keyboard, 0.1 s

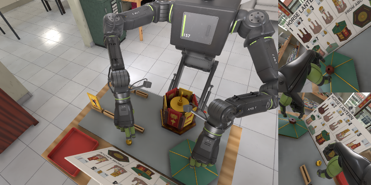R -81 611 318, 2 100 0, 5 0 -100, 60, tips 14 9 125, 23 84 125, 6 84 125, -10 40 66, -22 39 59. L 166 645 199, 0 100 0, 50 0 87, 34, tips 15 -13 124, 15 -80 125, 6 -44 74, -10 -40 66, -21 -39 60. Base. Camera 732, -6 76 64, 100 8 0

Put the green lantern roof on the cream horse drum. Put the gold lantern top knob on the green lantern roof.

R> a6 f15 s6 e1
